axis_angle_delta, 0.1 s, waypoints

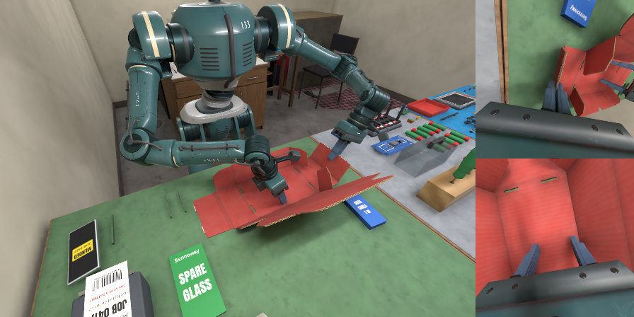R 446 13 819, -1 39 -92, 100 2 0, 60. L 421 249 862, 0 -46 -89, 1 -89 46, 2. Base. Camera 797 -278 1330, -70 32 -64, 42 91 -1

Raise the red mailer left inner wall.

right position: -0.2 0.1 -1.5; rotation: -0.99 0.15 -0.03 0.4; gripper: 6.0
left position: -0.4 -2.9 3.4; rotation: 1.00 0.01 -0.04 13.1; gripper: 0.0
base: 0.1 0.1 0.0
